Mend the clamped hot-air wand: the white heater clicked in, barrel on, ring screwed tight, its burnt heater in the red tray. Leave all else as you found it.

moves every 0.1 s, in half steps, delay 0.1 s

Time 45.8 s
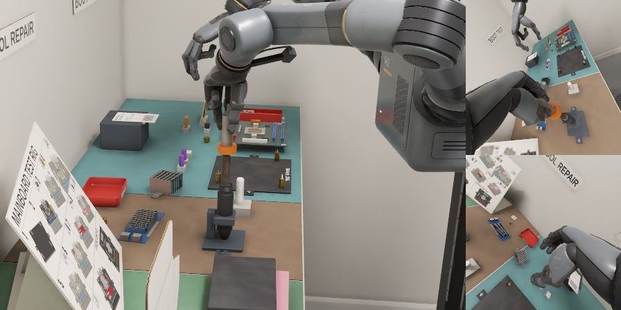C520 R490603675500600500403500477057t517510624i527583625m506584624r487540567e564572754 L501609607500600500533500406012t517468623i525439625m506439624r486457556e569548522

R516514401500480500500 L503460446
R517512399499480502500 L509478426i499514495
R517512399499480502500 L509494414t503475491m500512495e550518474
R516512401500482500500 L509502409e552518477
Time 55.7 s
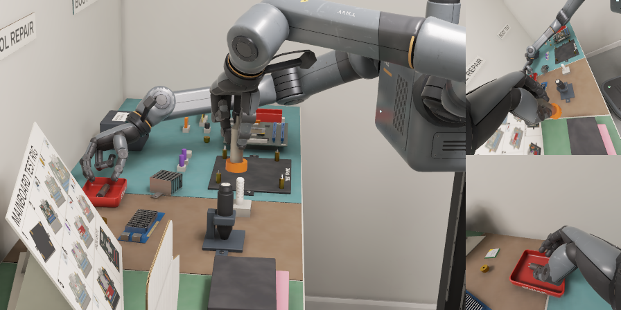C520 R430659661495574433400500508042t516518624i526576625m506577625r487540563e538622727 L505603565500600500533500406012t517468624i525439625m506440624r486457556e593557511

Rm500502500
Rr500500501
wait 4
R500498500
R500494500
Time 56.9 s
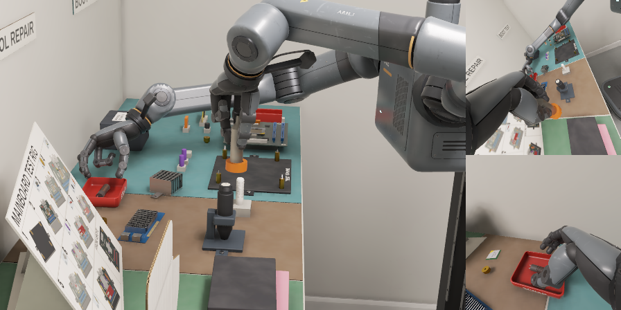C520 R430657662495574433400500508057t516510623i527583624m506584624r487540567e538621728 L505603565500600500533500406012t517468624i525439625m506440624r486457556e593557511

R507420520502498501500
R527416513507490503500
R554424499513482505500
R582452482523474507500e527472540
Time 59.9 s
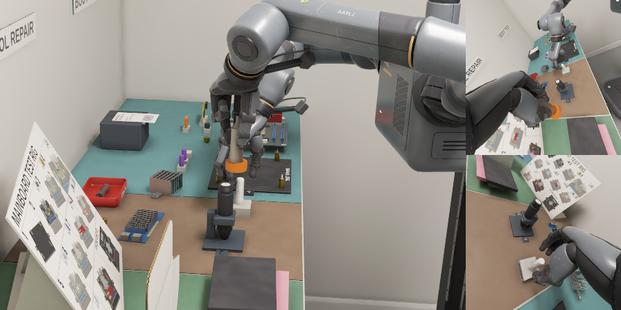C520 R507651643500600501424500435045t516516623i526577624m506578624r487540567e548602746 L505603565500600500533500406012t517468623i525439625m506440624r486457556e593557511

R502514501t500504500i500496500m500495500
R500504500i500496500m500495500
Rt500504500i500496500m500495500
Rt500504500i500496500m500495500
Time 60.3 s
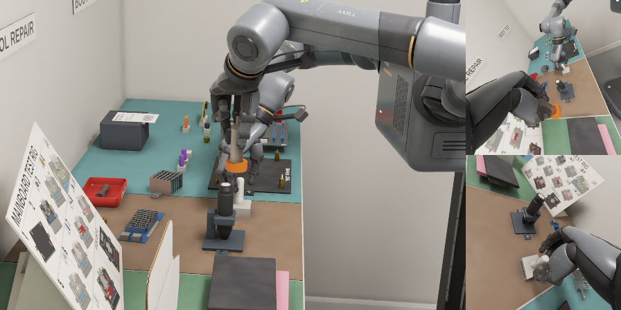C520 R507655643500600501424500435035t516520623i526572624m506571624r487540567e548603746 L505603565500600500533500406012t517468623i525439625m506440624r486457556e593557511

Rt500504500i500496500m500495500
Rt500504500i500496500m500495500
Rt500504500i500496500m500495500
Rt500504500i500496500m500495500
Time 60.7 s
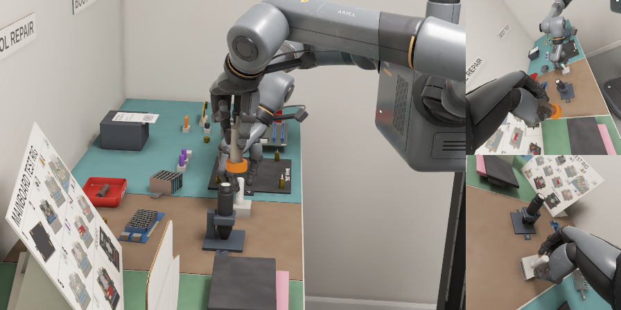C520 R507655643500600501424500435025t517524623i525567624m506565625r487540567e548603746 L505603565500600500533500406012t517468623i525439625m506440624r486457556e593557511

Rt500504500i500496500m500495500
Rt500504500i500496500m500495500
Rt500504500i500496500m500495500
Rt500504500i500496500m500495500
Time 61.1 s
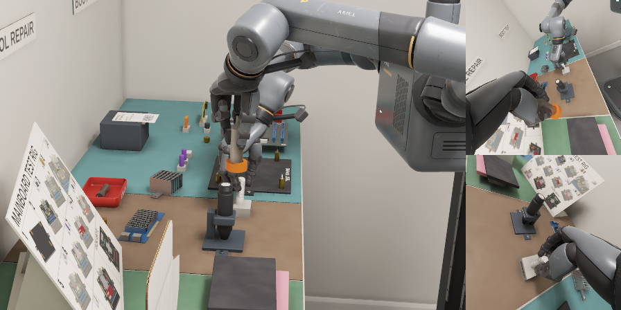C520 R507655643500600501424500435015t517529623i525562624m506559625r487540567e548603746 L505603565500600500533500406012t517468623i525439625m506440624r486457556e593557511

Rt500502500i500496500m500499500
Rt500499500i500496500
Rt500502500i500500499m500498499
Rt501515496i500495498m500492497r500500499
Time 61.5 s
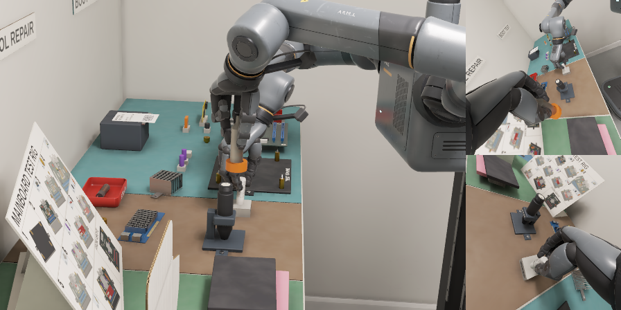C520 R507655643500600501424500435011t517530624i525558625m506557625r487540567e548603746 L505603565500600500533500406012t517468623i525439625m506440624r486457556e593557511

R500496500t503528490i499490496m500487494r500500497
R500490500t504533485i499485494m500484491
R500482500t504531486i499484494m500483491r500500497
R502468501t504531486i499482493m500482490r500500497
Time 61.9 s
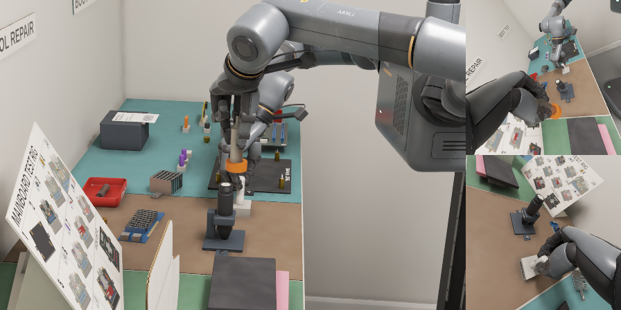C520 R507654643500600501424500435007t517534623i525559624m506556625r487540564e548603746 L505603565500600500533500406012t517468623i525439625m506440624r486457556e593557511

R501450498r500500497
R497430486t504531485m500482489r500500497
R494416472r500500497
R489416451
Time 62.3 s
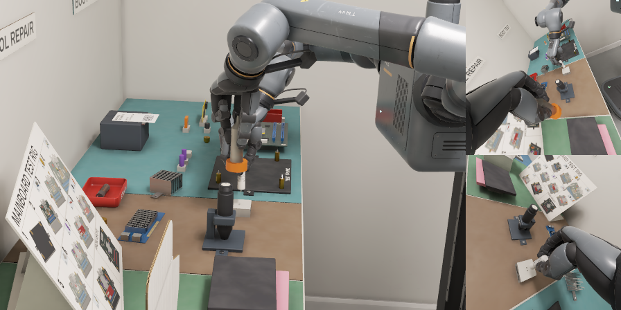C520 R507643642500600500424500435006t516535623i525559625m506556625r487540561e546599745 L505603565500600500533500406012t517468623i525439625m506440624r486457556e593557511

R486422435i498481492r500501498
R486428429
R486434429
R486454429t505531486r500501499e446494424
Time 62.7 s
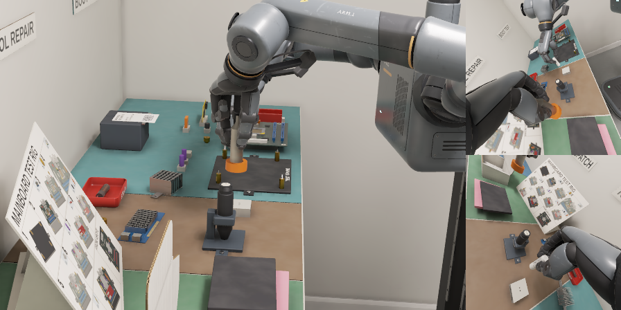C520 R505626629500600501424501435006t516535623i525559625m506556625r487541558e532596732 L505603565500600500533500406012t517468623i525439625m506440624r486457556e593557511

R486474430
R486492435
R489504440
R490508453497500501500t505534483i498479490m500480488r500501499
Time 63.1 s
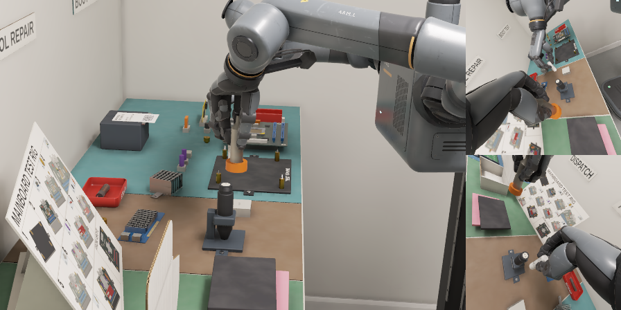C520 R502619614501600501424501435006t517535623i525559625m506555625r487542557e522594716 L505603565500600500533500406012t517468623i525439625m506440624r486457556e593557511

R494504466t506538479i498477489m500478486
R497502484t506539478i498476488m500477486
R500500496
hold
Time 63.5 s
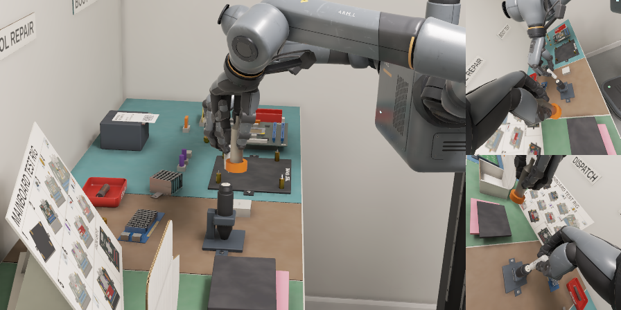C520 R500620606500600500424500435005t517535623i525559625m506555625r486543556e519595709 L505603565500600500533500406012t517468623i525439625m506440624r486457556e593557511

hold
hold
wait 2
R502508501499500504500
R501516503500500506500
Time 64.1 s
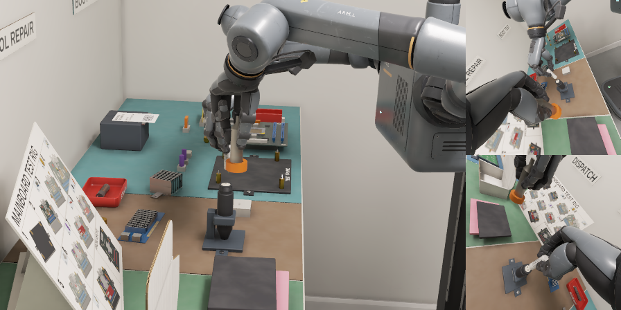C520 R500620606500600500424500435005t516535623i525559625m506555625r486543556e519595709 L505603565500600500533500406012t517468623i525439625m506440624r486457556e593557511

R499520502500500506500
R498518499498500506500
R500516500
R502512501499500502500
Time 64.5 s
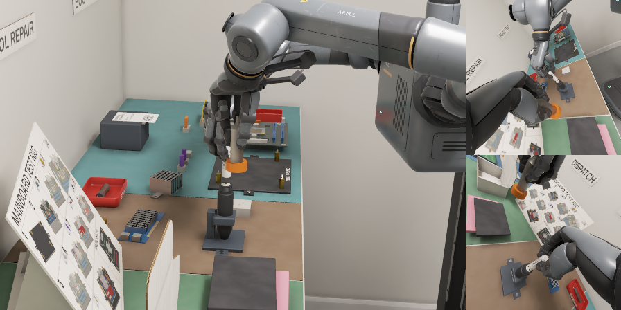C520 R500625606495600499424496435005t516535623i525559625m506555625r486543556e520596711 L505603565500600500533500406012t517468623i525439625m506440624r486457556e593557511

R500508500
R500508500
R500510500
R500512500
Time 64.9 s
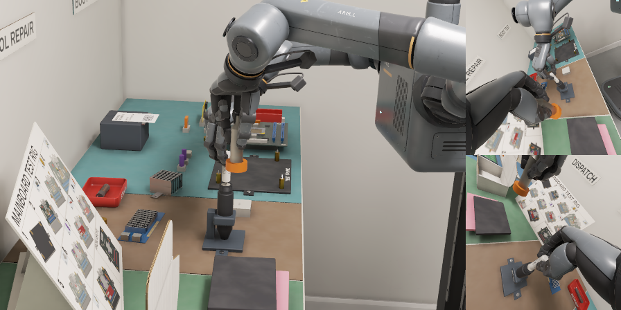C520 R500627606494600499424495435005t516535623i525559625m506555625r486543556e520597711 L505603565500600500533500406012t517468623i525439625m506440624r486457556e593557511

R501516503
R501520503
R500526500
R500530500
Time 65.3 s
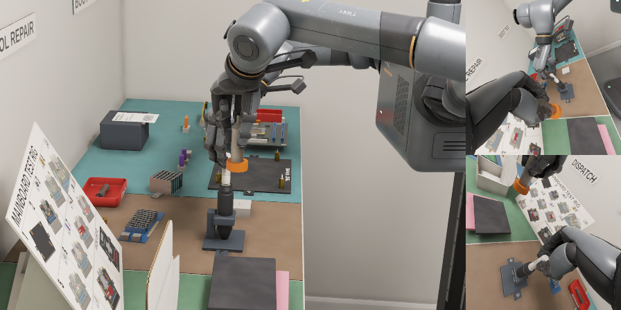C520 R500628606494600498424494435005t516535622i525558624m506555625r486543556e520598712 L505603565500600500533500406012t517468623i525439625m506440624r486457556e593557511

R500532500
R502534501t507540478i498478490
hold
hold
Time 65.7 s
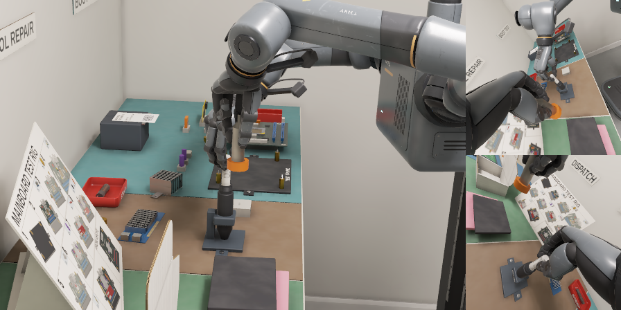C520 R500629606493600497424493436005t516535622i525558624m506555625r486543556e520598712 L505602566500600500533500406012t517468623i525439625m506440624r486457556e593557511

hold
R500524500
R500514500e501512496
R500506500
R500498500
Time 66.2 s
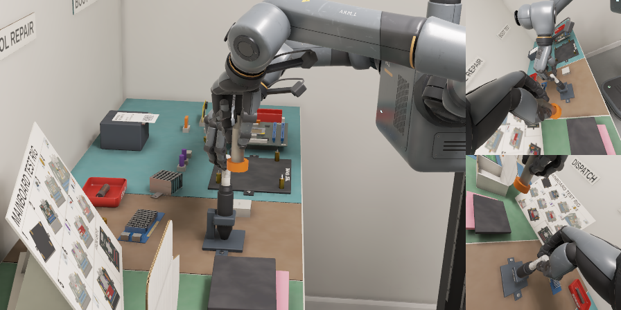C520 R500629606494600498424494436005t516535622i525558624m506555625r486543556e520599712 L505603565500600500533500406012t517468623i525439625m506440624r486457556e593557511

hold
R501498498
hold
R502498501
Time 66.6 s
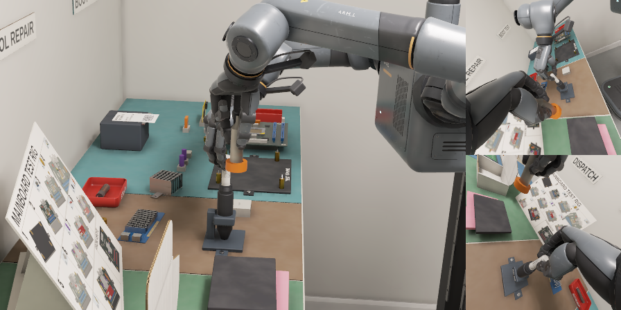C520 R500629606495600499424495435005t516535622i525559625m506556625r486543556e520599711 L505603565500600500533500406012t517468623i525439625m506440624r486457556e593557511

Rt505531485i499483493m500483490
Rt501511496i500494498m500494497
Rt500499500i500501500m500501500
R500500500t500499500i500501500m500501500
Rt500499500i500501500m500501500
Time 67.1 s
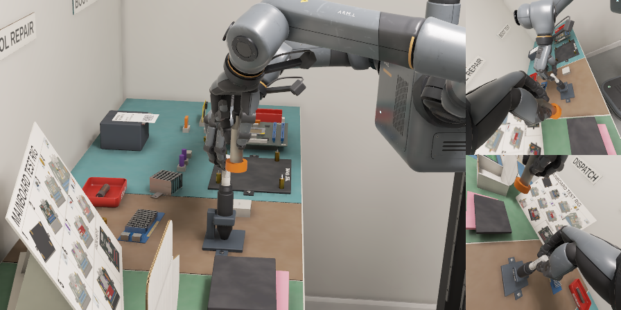C520 R500629606495600499424495435008t516534623i525560625m506557626r486543556e520599711 L505603565500600500533500406012t517468623i525439625m506440624r486457556e593557511

Rt500499500i500502500m500502500
Rt500495500i501505500m500507500r500499502
Rt501488500i501512499m500515498r500499505
Rt501484500i501515499m500519498r500497506
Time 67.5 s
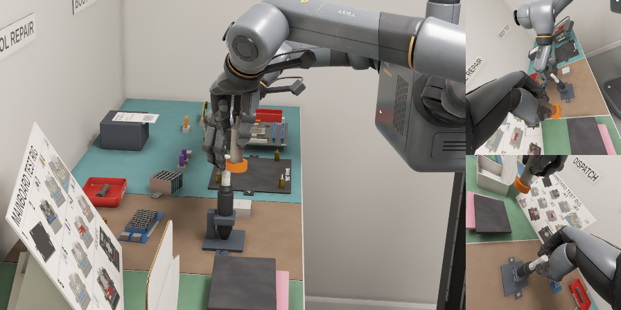C520 R500629606495600499424495435017t516530623i525564625m506562626r487542557e520599711 L505603565500600500533500406012t517468623i525439625m506440624r486457556e593557511

Rt501487501i501513500m500515500r500498506
Ri501507500m500508500r500499505
Rm500502500r500500504 Lt502476491i499515494m500511495
hold
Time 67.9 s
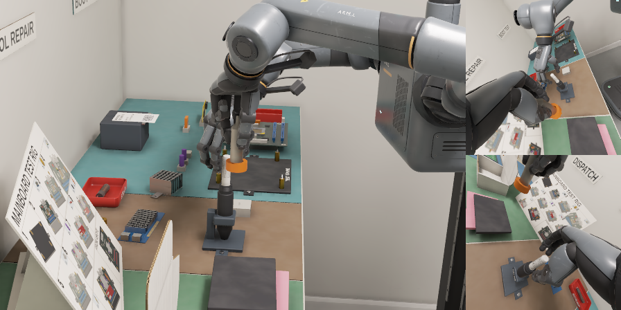C520 R500629606495600499424495435047t517515624i526578624m506579624r487540565e520599711 L505603565500600500533500406012t517468623i525439625m506440624r486457556e593557511

hold
hold
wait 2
R500494500
R500486500
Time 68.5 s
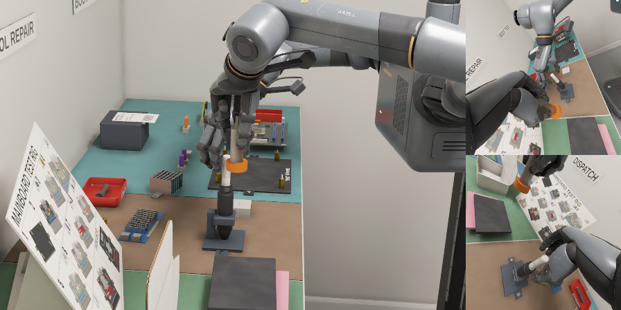C520 R500629606495600499424495435048t517515624i526579624m506579624r487540566e520599711 L505603565500600500533500406012t516468623i525439624m506440624r486457556e593557511

R502470501
R500454504
R497446520500504500500
R493446540500508500500 L500500504
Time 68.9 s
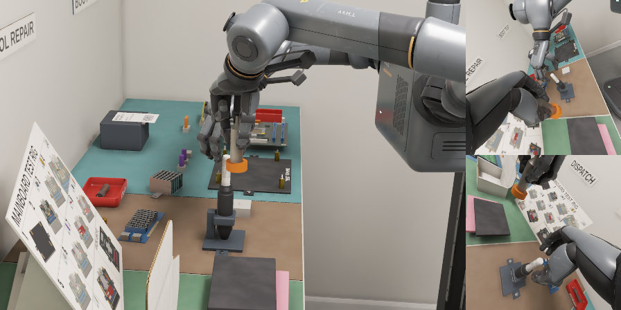C520 R500622607495600499424495435048t517515624i526579624m506579624r487540566e520596711 L505603565500600500533500406012t516468623i525439624m506440624r486457556e593557511

R492460567501514498500 L499500521
R489476592501518498500 L497500542
R487484602499518497500e544498577 L493502564
R487484602499518497500 L491502580e463482512
